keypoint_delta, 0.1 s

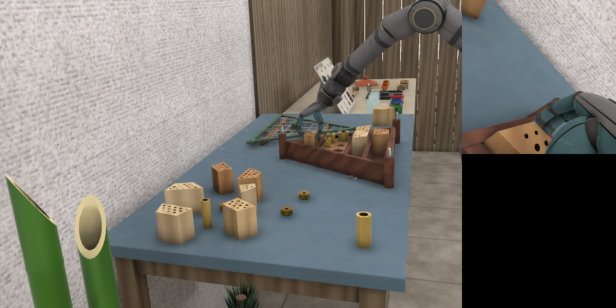R 224 405 1510, 0 100 0, -94 0 35, 33, tips 13 16 104, 20 62 105, 5 62 105. Base. Camera 491, -2 28 96, 100 8 0

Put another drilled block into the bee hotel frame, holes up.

R500508500486501505514501494t503522494i499489498m500490497 B500500500
